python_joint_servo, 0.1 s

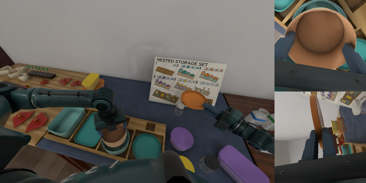R joints 52 62 -87 88 31 39 123, 525 -208 174, 57 82 1, 1 0 -100, 10. L joints 63 55 -83 131 68 -88 110, 320 187 123, 1 0 -100, 57 -82 0, 92. Torso joints 421. Base. Head 15 43. Camera 109 21 594, 71 19 -68, 25 -97 0
right.servo_j([0.901, 1.080, -1.526, 1.538, 0.547, 0.679, 2.141])
right.gripper.move(0.010)
left.servo_j([1.095, 0.960, -1.456, 2.279, 1.180, -1.534, 1.923])
left.gripper.move(0.092)
torso.move(0.421)
base.move(0.000, 0.000, 0.000)
head.move(0.258, 0.752)

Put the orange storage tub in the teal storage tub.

right.gripper.move(0.000)
left.servo_j([1.082, 0.958, -1.463, 2.271, 1.163, -1.524, 1.919])
left.gripper.move(0.101)
